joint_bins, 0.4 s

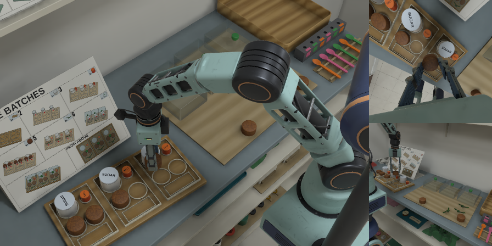R joints -50 33 -27 105 19 47 -33, 450 231 135, -1 -1 -100, 72 -69 0, 47. Torso joints 422. Base. Camera -168 673 1251, 46 -42 -79, -67 -74 0

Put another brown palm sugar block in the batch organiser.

121 152 141 107 131 125 138 81 128 128 128 128
